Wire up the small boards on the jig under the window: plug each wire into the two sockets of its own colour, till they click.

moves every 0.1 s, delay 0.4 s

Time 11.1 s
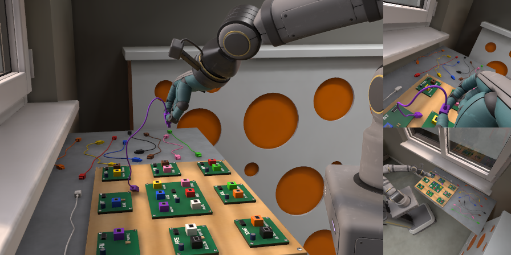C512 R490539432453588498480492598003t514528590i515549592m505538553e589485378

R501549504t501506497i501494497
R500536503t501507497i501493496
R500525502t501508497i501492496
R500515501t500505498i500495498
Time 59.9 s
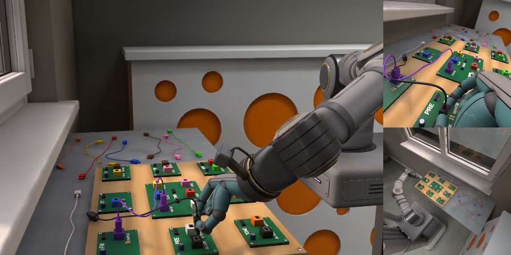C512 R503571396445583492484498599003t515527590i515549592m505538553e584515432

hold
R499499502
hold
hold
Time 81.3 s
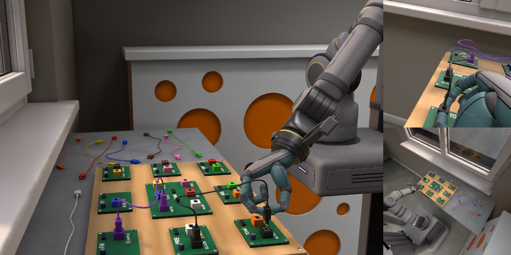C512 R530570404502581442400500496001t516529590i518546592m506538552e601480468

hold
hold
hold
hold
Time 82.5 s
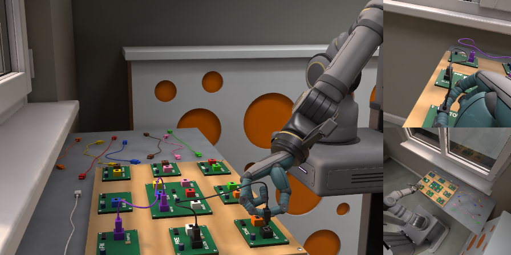C512 R529571404502581442400500496001t515529590i517546592m506538552e601480467

R499503501500499500500
R499503501
hold
hold
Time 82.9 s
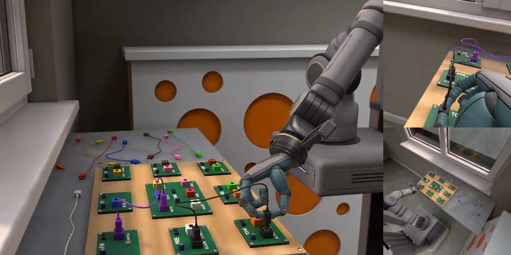C512 R530571404504580440400500493001t515529590i517546592m506538552e599480467

hold
Rt503511494i501489492
R499501501t503517490i502484488m500500501
R500502501500499501500t503519488i503482486
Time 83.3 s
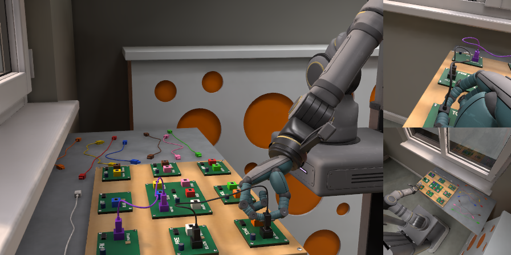C512 R530572404505580440400500492001t515529590i517546592m506538552e599481466

R500503501500497502500
R500505501500496503500t503520487
R500506501500495504500m500500499
R500507501500495503500
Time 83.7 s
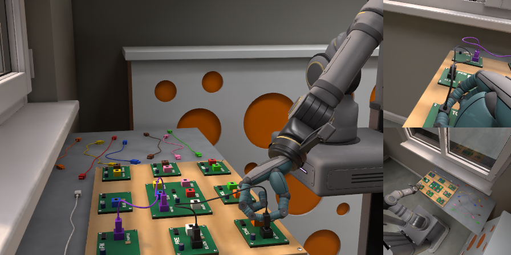C512 R529573403505580440400500492001t516529591i516547592m506538553e599481466

R500508501500496503500
R499509501
R500510500
R500511500t501519488
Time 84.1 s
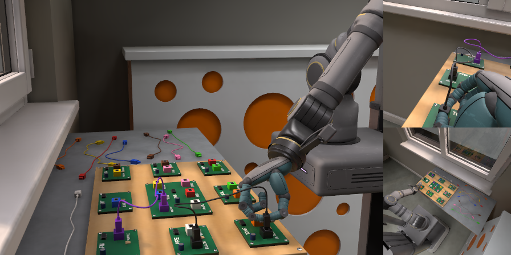C512 R529573403505580440401497489001t516529590i516547592m506538553e599481466

R500512500
R500510500
R499511500
R499511500
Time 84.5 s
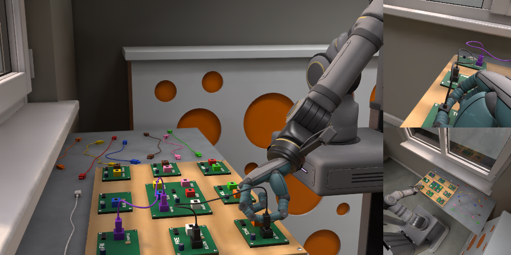C512 R529573404504579439401494485001t517529590i516547591m506538552e599482465

R500512500
hold
hold
hold
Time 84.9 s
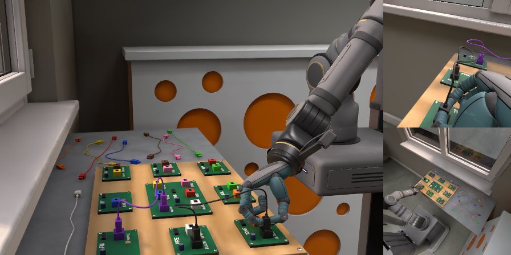C512 R529575404504580440401494485001t517529590i516547591m506538552e599484464

R500504501t500515492i503486491
R501499501500500500500t500505498i501495498
R501498501t500499500i500500501
R501498501499500500500t500498500i500501500
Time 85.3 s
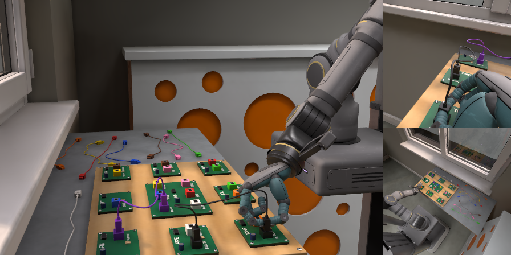C512 R529575404504579439401494485001t518529589i516547591m506538552e599484463

Rt500497500i500502500
R500498501t500497500i500502499
R500494504i500502499
R499489507t500499500i500502499
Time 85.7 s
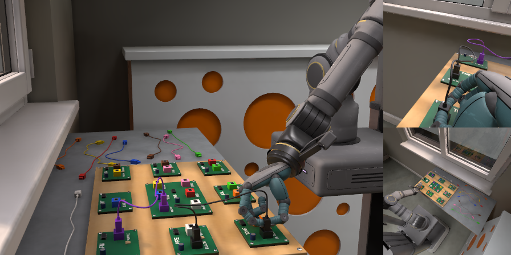C512 R529575404504580440401494485001t518529589i516547591m506538552e599483464

R499482511
R498477513i500501500
R499475513t498500501i499502501m500499504
R498477513i499502501m500499505
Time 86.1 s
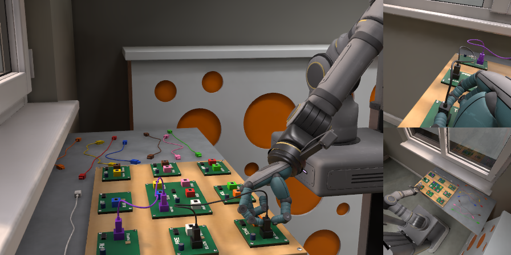C512 R530574404504579439401494485006t518526589i516550591m506538552e600483464

R499484509t498500501m500500505
Rm500500505
Rt499500500m500500505
hold
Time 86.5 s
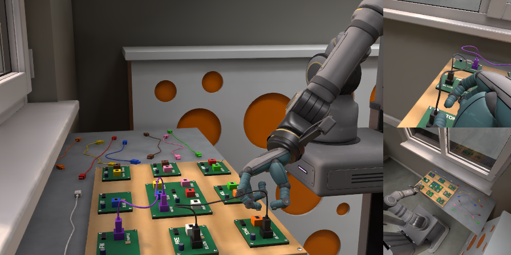C512 R530568407504579439401494485007t517525589i516552591m506538553e599478470

Rt499500500
hold
R499498501t499497500i499503500
R499492501
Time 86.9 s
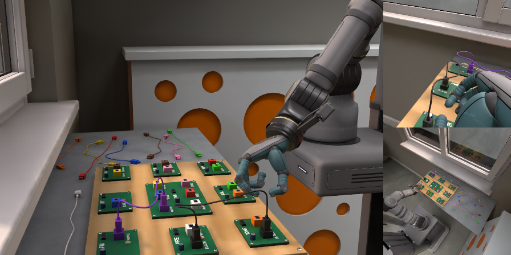C512 R529564409504579439401494485007t515525590i515553591m506537560e598474473

R499482501
R499469501
R499459501i500501500
R499457501
R499461501
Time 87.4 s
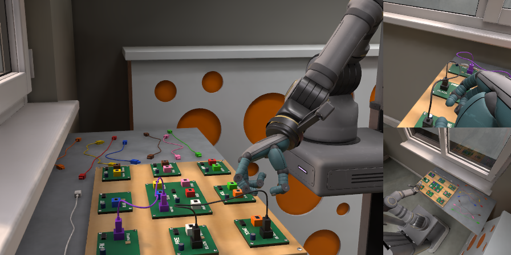C512 R529564409504579439401494485011t514523590i514556591m506537562e598474474

R499469501
R499477500
R500486500
hold
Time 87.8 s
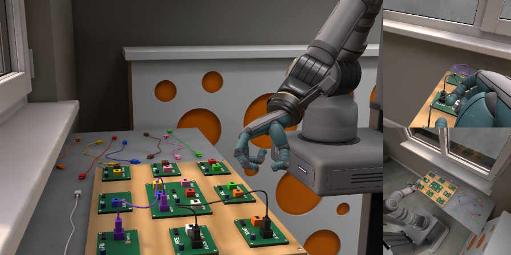C512 R529552409504579439401494485012t514523590i514557591m506537562e597469482

R500497501
hold
hold
hold
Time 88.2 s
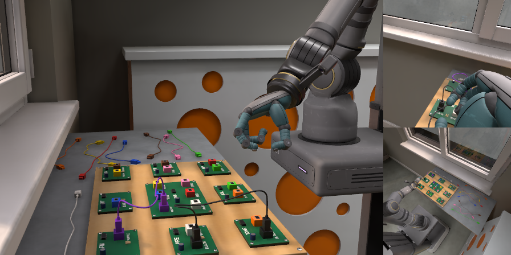C512 R529545409504579439401494485012t514523590i514557591m506537562e597466489

hold
B495493500
B486482500
B476468500
B469458500
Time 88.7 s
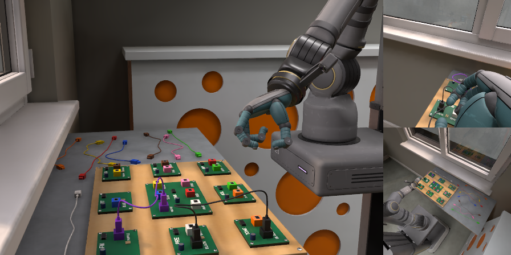C512 R530545409504579439401494485012t514523590i514557591m506537562e597465489

B465452500
B465452500
B468456500
B474464500
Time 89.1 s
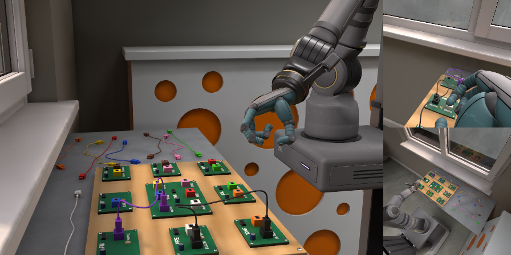C512 R534545418504579439401494485012t514523590i514557591m506537562e600465496

B482476500
hold
hold
hold
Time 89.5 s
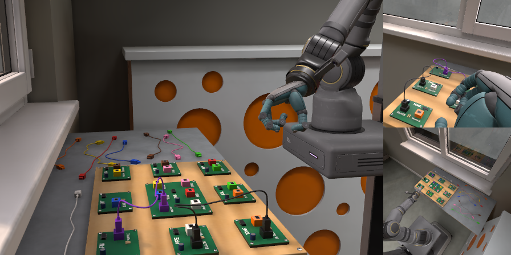C512 R544545439504579439401494485012t514523590i514557591m506537562e610465517

hold
hold
hold
hold
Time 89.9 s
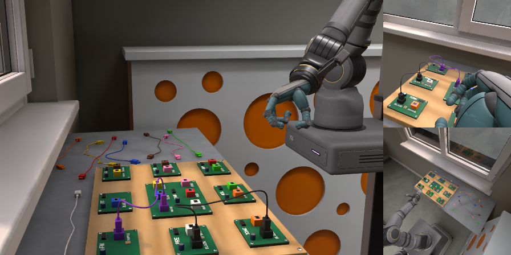C512 R546545443504579439401494485012t514522590i514557591m506537562e614465524

R493500507
R486499514
R473499525502500500500
R462499535504500500500
R453499543509500501500
R448499548513501501500
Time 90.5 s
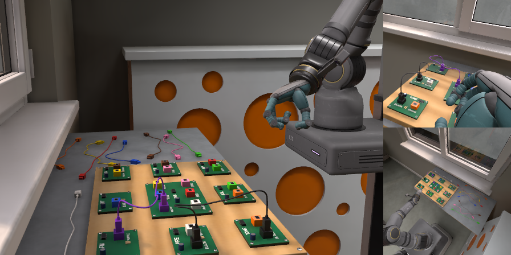C512 R546545443504579439401494485012t514522590i514557591m506537562e614465524

R449498547516501502500
R452497544516501502500
R455497542517501502500
R452497544517501502500
